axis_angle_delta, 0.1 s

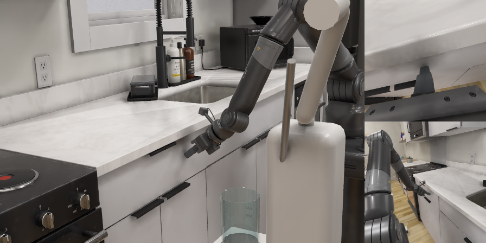R 444 451 65, 79 2 -61, 3 -100 0, 0. Camera -449 1756 574, 56 -79 -24, -82 -56 -4

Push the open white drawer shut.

position: 0.9 0.0 0.0; gripper: 0.0
